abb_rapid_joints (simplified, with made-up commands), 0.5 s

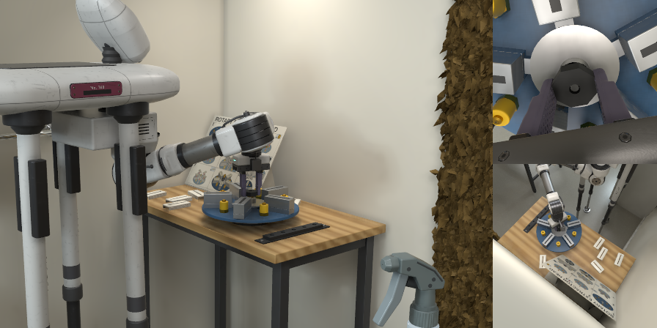R joints 69 111 -85 119 -70 84 162, 648 -47 93, 0 0 -100, 93 -38 0, 40. Torso joints 590. Base. Camera -824 -1472 595, 70 69 -20, 70 -71 1
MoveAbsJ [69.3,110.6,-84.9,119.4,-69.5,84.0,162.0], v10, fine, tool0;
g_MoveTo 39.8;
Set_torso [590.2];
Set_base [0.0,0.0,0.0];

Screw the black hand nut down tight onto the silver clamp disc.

MoveAbsJ [69.3,110.2,-84.7,119.4,-69.8,84.4,158.6], v10, fine, tool0;
g_MoveTo 51.8;
Set_base [-0.1,-0.1,0.0];
